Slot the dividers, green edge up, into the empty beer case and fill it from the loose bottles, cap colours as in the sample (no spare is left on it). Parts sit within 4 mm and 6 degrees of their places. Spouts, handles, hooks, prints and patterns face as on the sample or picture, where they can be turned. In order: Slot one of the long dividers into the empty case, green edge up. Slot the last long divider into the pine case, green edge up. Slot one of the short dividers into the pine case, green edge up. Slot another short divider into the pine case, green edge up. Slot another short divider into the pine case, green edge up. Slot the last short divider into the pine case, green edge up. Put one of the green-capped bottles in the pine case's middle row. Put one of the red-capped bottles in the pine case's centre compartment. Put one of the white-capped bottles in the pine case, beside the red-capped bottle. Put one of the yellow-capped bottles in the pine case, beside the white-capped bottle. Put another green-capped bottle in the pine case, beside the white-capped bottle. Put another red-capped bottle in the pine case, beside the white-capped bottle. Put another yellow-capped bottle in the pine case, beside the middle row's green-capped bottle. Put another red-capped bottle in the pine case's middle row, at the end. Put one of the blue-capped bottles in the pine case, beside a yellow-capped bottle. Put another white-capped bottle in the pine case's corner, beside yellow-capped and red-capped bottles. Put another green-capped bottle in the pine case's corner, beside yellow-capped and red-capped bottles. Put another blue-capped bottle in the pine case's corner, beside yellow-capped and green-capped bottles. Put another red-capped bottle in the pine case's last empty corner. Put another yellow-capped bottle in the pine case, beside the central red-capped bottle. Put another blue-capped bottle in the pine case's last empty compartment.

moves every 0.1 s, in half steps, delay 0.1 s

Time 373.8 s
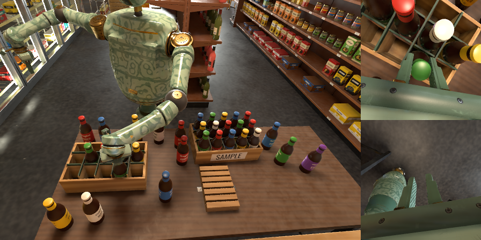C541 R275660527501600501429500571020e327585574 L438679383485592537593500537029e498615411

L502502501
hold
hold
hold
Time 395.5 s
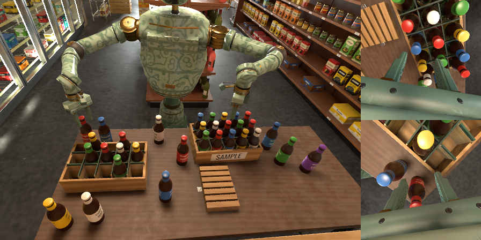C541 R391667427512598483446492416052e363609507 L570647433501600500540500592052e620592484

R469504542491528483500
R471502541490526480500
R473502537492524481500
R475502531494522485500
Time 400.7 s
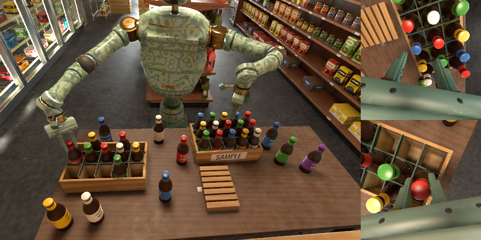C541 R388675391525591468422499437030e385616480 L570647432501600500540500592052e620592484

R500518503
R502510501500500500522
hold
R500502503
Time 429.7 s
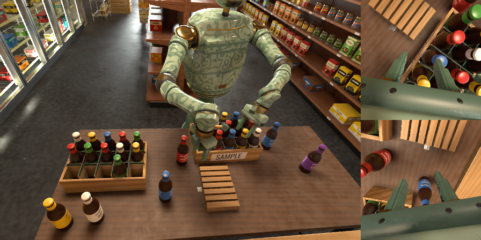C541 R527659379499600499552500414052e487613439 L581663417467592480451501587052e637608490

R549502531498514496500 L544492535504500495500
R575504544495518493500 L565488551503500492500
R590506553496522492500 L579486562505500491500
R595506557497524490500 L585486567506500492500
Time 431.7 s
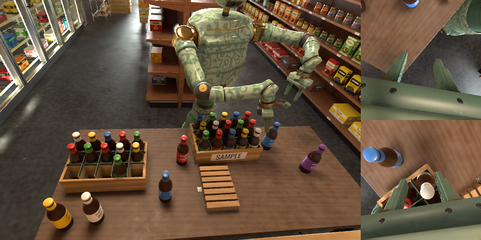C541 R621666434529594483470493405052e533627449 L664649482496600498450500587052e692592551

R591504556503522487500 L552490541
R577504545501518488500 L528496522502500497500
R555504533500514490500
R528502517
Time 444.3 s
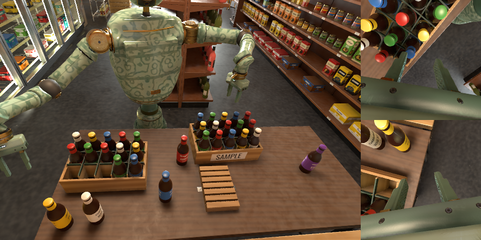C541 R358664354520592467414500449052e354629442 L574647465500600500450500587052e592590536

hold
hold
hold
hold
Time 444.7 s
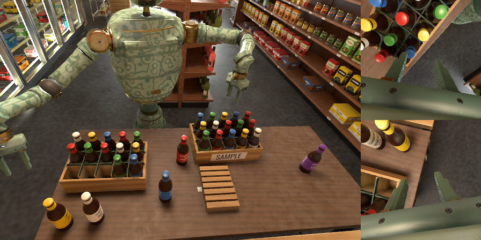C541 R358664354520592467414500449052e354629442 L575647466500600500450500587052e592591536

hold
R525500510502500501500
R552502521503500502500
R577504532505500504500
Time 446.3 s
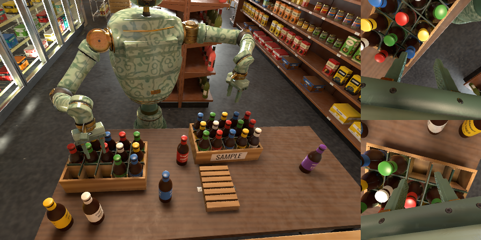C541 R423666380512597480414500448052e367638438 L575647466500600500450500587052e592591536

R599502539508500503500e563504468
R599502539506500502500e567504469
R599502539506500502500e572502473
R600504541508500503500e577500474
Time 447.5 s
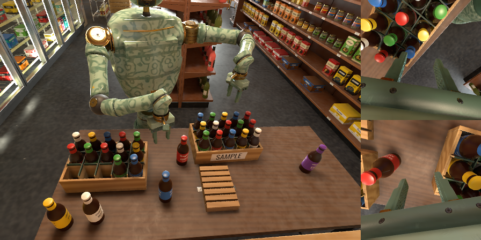C541 R489667406503600493414499448052e418634424 L575647466500600500450500587052e592591536

R594502538507500501500e595484528
R578502533506500502500
R559502526504500501500
R531500512
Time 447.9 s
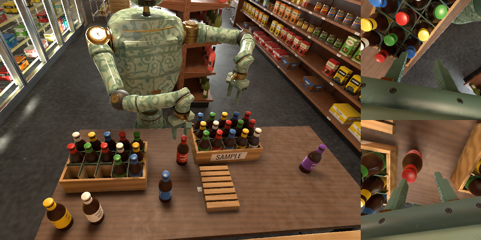C541 R509668414500600498415499448052e439630430 L575647466500600500450500587052e592590536

R508500503
hold
hold
R500524500
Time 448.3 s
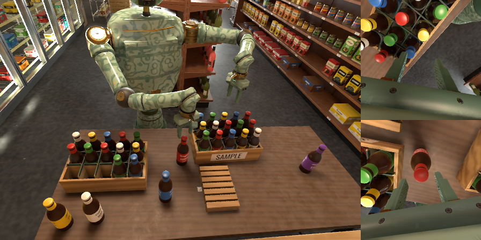C541 R513668416500600499415499448052e443629431 L575647466500600500450500587052e592590536

R501548498
R498558499
R498552499
R499534502
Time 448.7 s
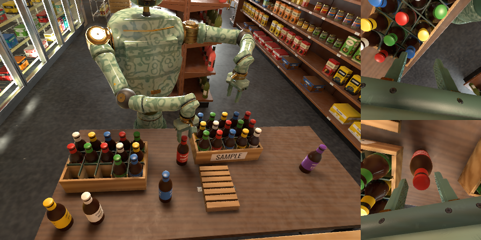C541 R513676416500600499415500448052e442632433 L575647466500600500450500587052e592590536

R499512502498500499460
R499504502498500499460
R498502499500500500462
hold
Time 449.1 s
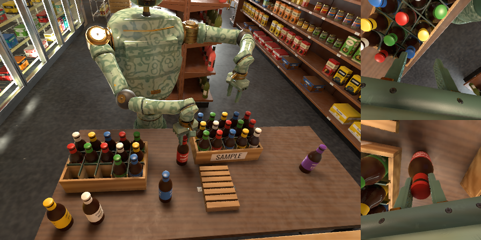C541 R513681416501600499415500448029e442633435 L575647466500600500450500587052e592590536

R500498500
R499474502
R499444502
R498410499500502497500
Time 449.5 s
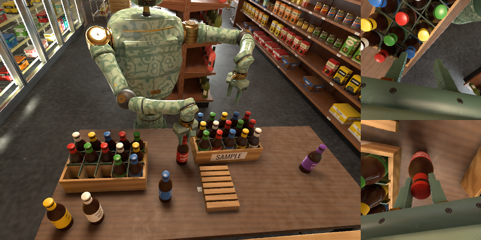C541 R513679416500600499415499448029e442633434 L575647466500600500450500587052e592590536

R495392496500506497500
R483388492498506499500e484438446
R467392490498506499500e463420430
R447402484498506499500e443416430
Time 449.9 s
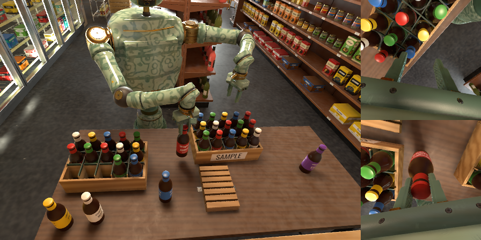C541 R510657415500600499413499451030e438619423 L575647466500600500450500587052e592591536

R430410478500506497500
R422418477500506497500
R419422477498506499500e418422456
R419424474500508500500e420424465
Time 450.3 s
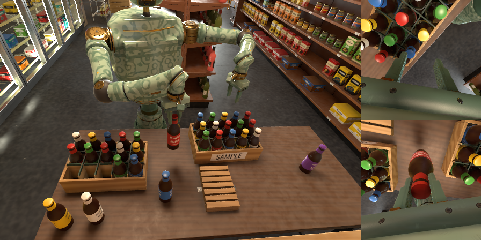C541 R497642411500600499411500454029e426608414 L575647466500600500450500587052e592591536

R419424474500506500500
R416430475498506499500e416432485
R411436474498506499500
R403446472498506499500
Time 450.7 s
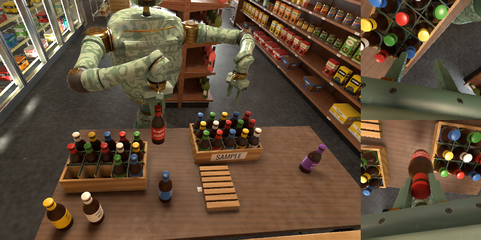C541 R479627405500600499409500459029e409593408 L575647466500600500450500587052e592590536

R398460471500506500500
R397476470500508500500
R395488468498506499500
R393494467498506499500
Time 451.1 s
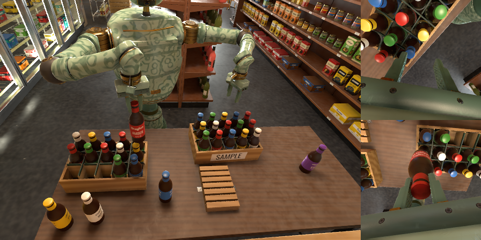C541 R457620398500600500407499464029e388586409 L575647466500600500450500587052e592590536

R393494467500506500500
R392494469500506500500
R394494470500506500500
R395494468500506500500
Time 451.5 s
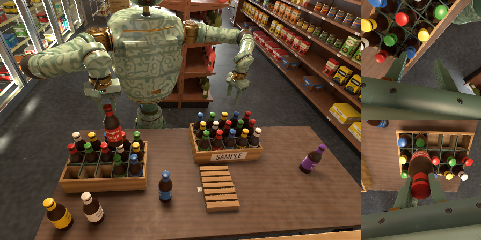C541 R434620391500600500405500468029e369587416 L575647466500600500450500587052e592590536

R393494467500508500500
R393496467499508502500
R397500470499506502500e451510540
R400516472500506500500
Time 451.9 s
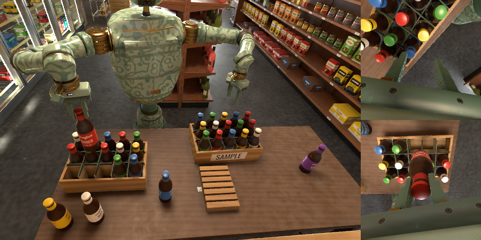C541 R411620383500600500404500473029e355587425 L575647466500600500450500587052e592590536

R407536473500506500500
R423560478500506500500
R443576486499506502500
R467574494500506503500
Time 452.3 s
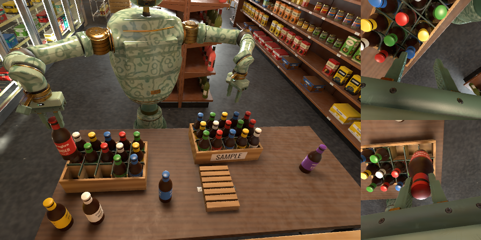C541 R392629377501600500403501477029e347591433 L575647466500600500450500587052e592591536

R486558499502504501500
R499530502
hold
R503496502
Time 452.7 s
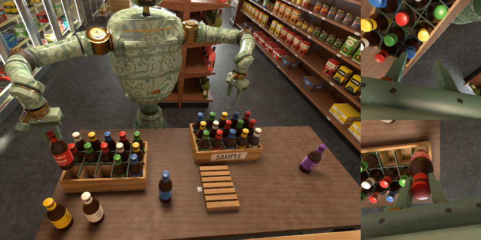C541 R387642376500600500402500480029e344593436 L575647465500600500450500587052e592591536

hold
hold
hold
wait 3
R502518501
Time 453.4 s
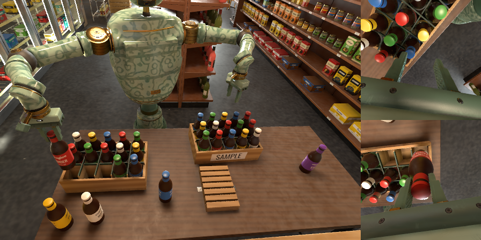C541 R387642376500600500402500480029e345593436 L575647466500600500450500587052e592591536

R502544501500502500500
R500562503
R500572503502500501500
R499582504
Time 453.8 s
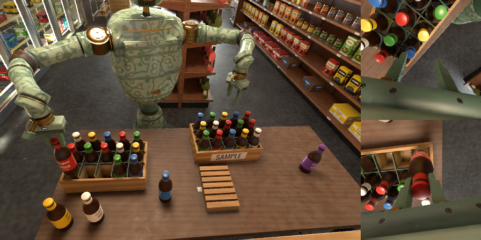C541 R388653376501600499402501480029e344595436 L575647466500600500450500587052e592591536

R498584503
R499580502
R500576503
R499558504
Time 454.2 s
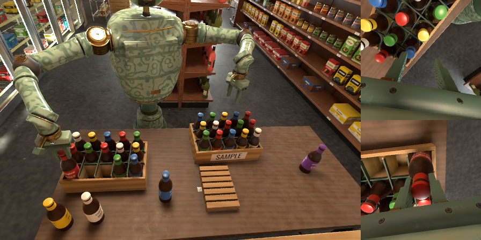C541 R388672376501600500402501480029e346600435 L575647466500600500450500587052e592591536

R499538502
R499518502
R500510503502500501523
hold
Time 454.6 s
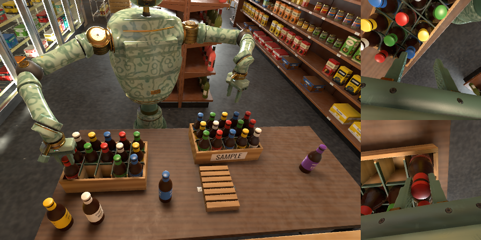C541 R388680376501600500402501480029e348604434 L575647466500600500450500587052e592591536

R499502502
hold
hold
hold
R502474501
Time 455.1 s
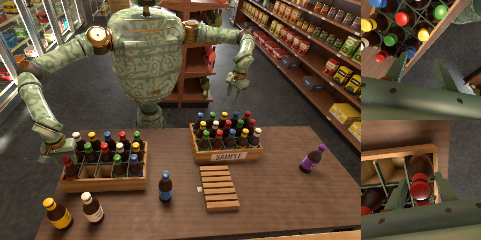C541 R388680376500600501402500480052e348604434 L575647466500600500450500587052e592591536

R500448497498500499500
R501434476494500498500
R504434450490500500500
R508462422484500498500
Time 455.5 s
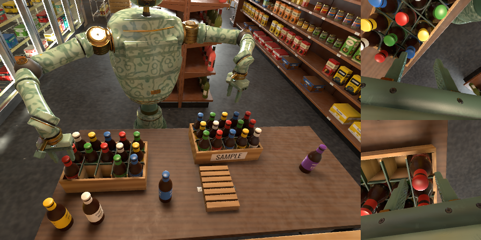C541 R388669373501600497402500480052e348601433 L575647466500600500450500587052e592591536

R509490401477500494500
R510506393471500495500
R510508391469502494500
R510506391469500494500
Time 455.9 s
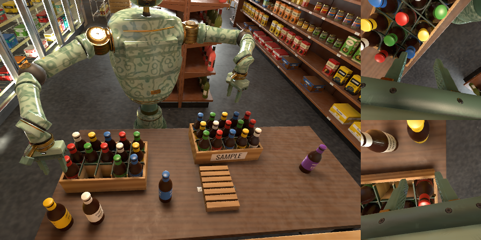C541 R390667354504598483402500480052e354605428 L575647466500600500450500587052e592591536

R509506395471500495500
R508506415474500497500
R505504438481500498500
R502500466488500499500
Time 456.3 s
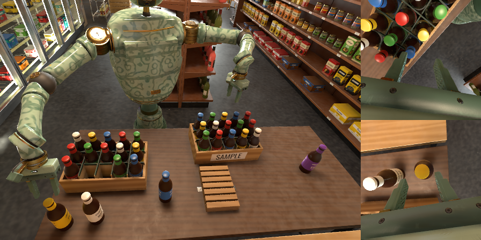C541 R392668333508593465402500480052e366610421 L575647466500600500450500587052e592591536

hold
hold
hold
hold
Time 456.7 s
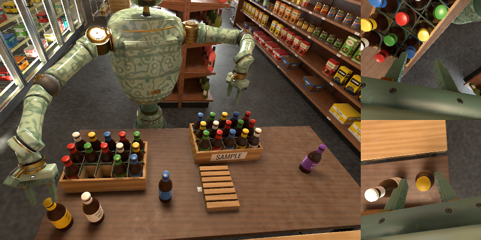C541 R392668328508591460402500480052e368610420 L575647466500600500450500587052e592591536

R500500500
R498500499
hold
hold
R500500500
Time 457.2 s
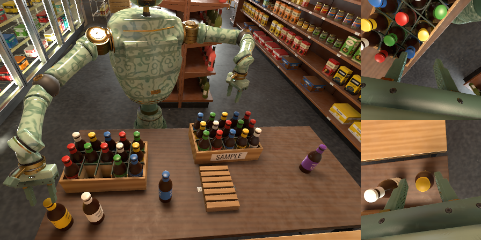C541 R392668328508591460402500480052e369611420 L575647466500600500450500587052e592591536

hold
R500502500
R500522500
R502546501
R502558501
R499554502
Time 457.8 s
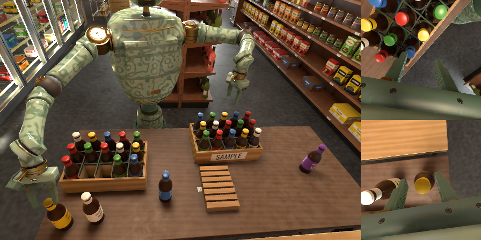C541 R393674328508591460402500480052e371613420 L575647466500600500450500587052e592591536

R499534502
R499510502499500502460
R500502500500500500460
R500502500500500500460
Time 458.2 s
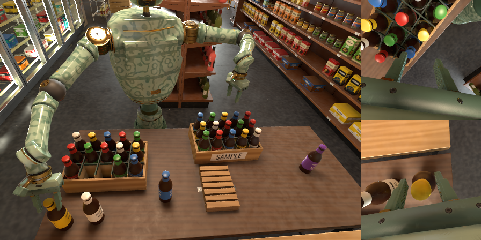C541 R393681328508591460402500479048e373616420 L575647466500600500450500587052e592591536

R500502500500500500490
R500498500500500500490
R500476500500500500490
R500446500
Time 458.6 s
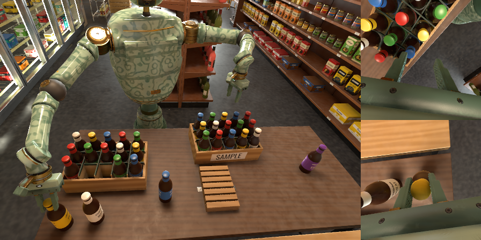C541 R392681328508591460402500479030e373616420 L575647466500600500450500587052e592591536

R503414502498488499500
R505392507498474499500
R514390518498466499500
R525400533497464498500
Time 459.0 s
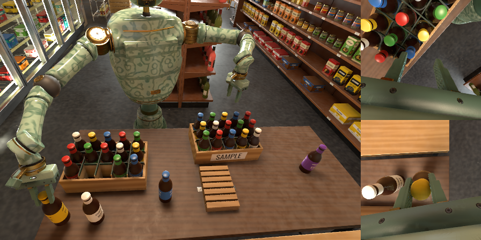C541 R393666329511592462404500471030e368610420 L575647466500600500450500587052e592591536

R539418554497464498500
R548432571497464500500
R554444580498464499500
R556450584498464499500
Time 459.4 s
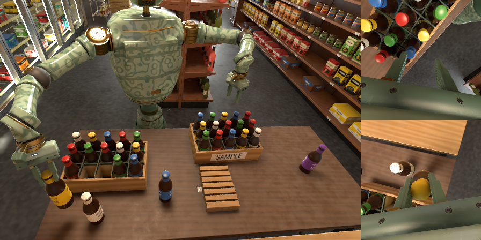C541 R400650339521592466415500447030e358605425 L575647465500600500450500587052e592591536

R556454584500464500500
R556454584500464500500
R557454586498464499500
R557456586500464497500
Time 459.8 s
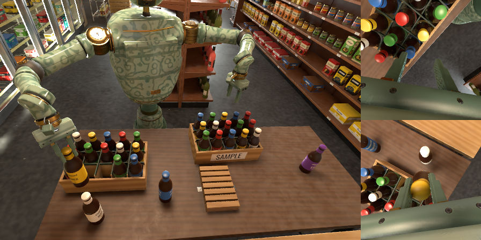C541 R412641357529592473432500426030e351601430 L575647465500600500450500587052e592591536

R556470584500464497500
R551490578498466499500
R533518552500472500500
R513536523500478500500
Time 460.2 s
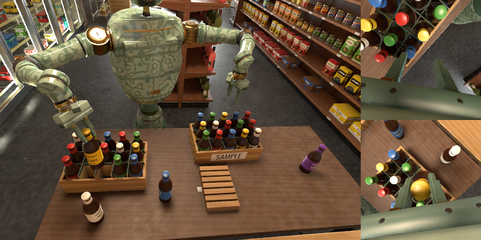C541 R424636375536591481453500412030e349599432 L575647466500600500450500587052e592591536

R502526507
R499506502500496500500
R500494503
hold
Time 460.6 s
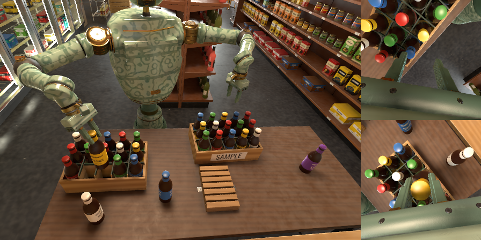C541 R425642378538591485463500407030e348600432 L575647465500600500450500587052e592591536

hold
R499496502
R499508502
R499530502
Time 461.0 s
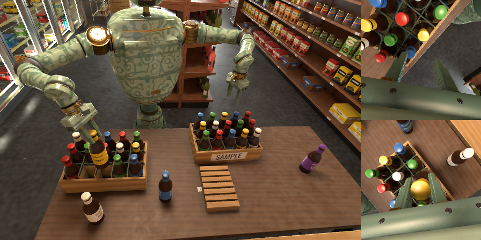C541 R426642378538591485463500407030e348600432 L575647465500600500450500587052e592591536

R500552503500502500500
R499570502
R498580503502502501500
R498582503
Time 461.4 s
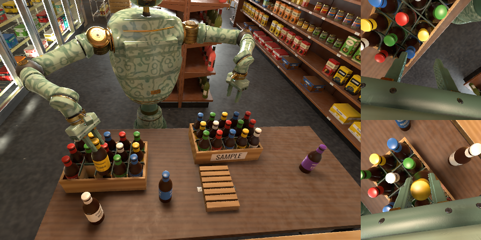C541 R426655378538591484462500407030e348603434 L575647466500600500450500587052e592591536

R498582503502502501500e507522501
R500582503
R498568503
R498548503
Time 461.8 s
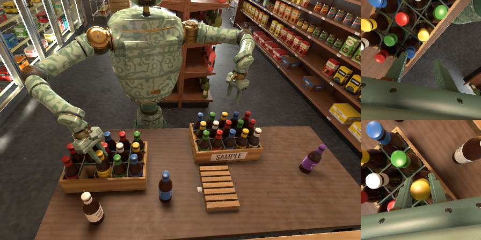C541 R426673378538591484461500408030e350609434 L575647466500600500450500587052e592590536

R498528503
R499514502
R502506501500500500522
hold
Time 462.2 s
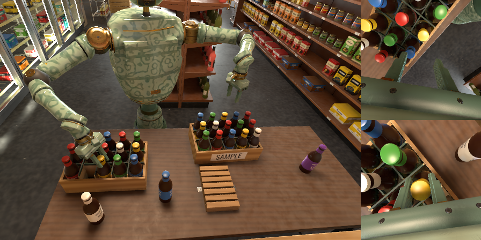C541 R426680378538591484461500408037e351613434 L575647466500600500450500587052e592590536

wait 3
R499500502
hold
hold
R500472500
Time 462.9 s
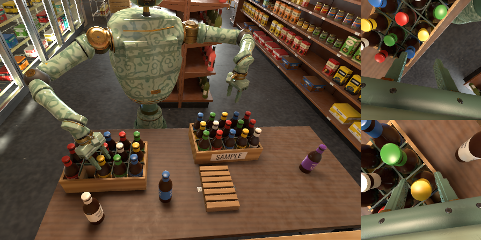C541 R426680379538591484461500408052e351613434 L575647466500600500450500587052e592590536

R504444498
R525430494500504500500
R549430490500512500500
R576458481500520500500
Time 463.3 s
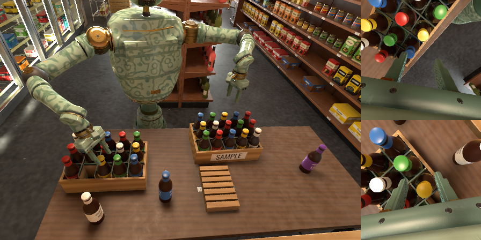C541 R429668377538591483459500409052e351610433 L575647466500600500450500587052e592590536

R595488476500528500500
R604504475500530500500
R604504475500530500500
R602506473500532500500
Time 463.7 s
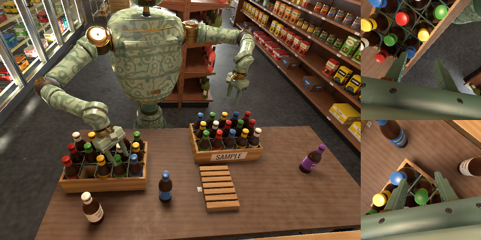C541 R450665372533591476441500419052e366616424 L575647466500600500450500587052e592590536

R602506473500532500500
R604506475498530499500
R603506476497530500500
R603508476499532502500
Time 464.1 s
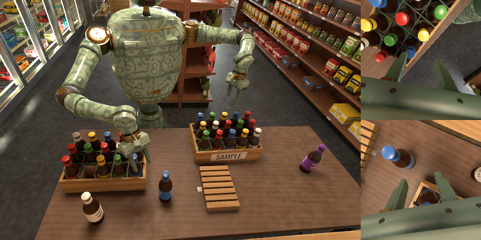C541 R473666366527591469424500435052e389620416 L575647466500600500450500587052e592590536

R600508477500530500500
R582506480498524499500
R560504486498518499500
R531502493498510499500
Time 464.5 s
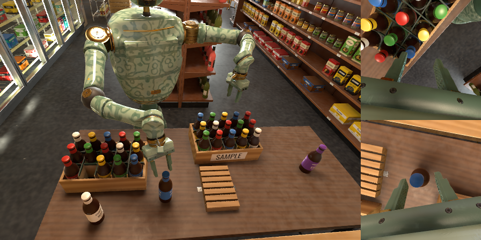C541 R492667362520591464413500451052e414619415 L575647466500600500450500587052e592590536

hold
hold
hold
hold
